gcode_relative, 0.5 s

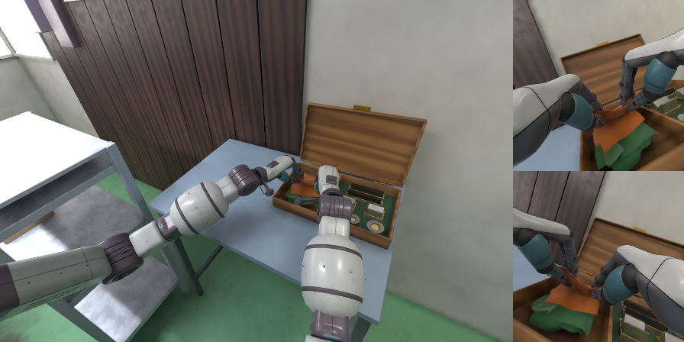R 975 -112 943, 52 34 -78, 81 9 58, 0, tips 22 47 154, 31 64 155, 6 59 154. L 974 -23 938, 52 -36 -78, -81 10 -58, 0, tips 23 -51 154, 32 -67 156, 7 -60 155. Base. Camera 289 -304 1554, 65 45 -61, 52 -85 -8

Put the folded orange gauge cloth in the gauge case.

T1 G91 G1 X-1.7 Y0.7 Z-2.6
T2 G91 G1 X-2.0 Y0.3 Z-3.3 A0.1 B0.2 C0.2 S0.0
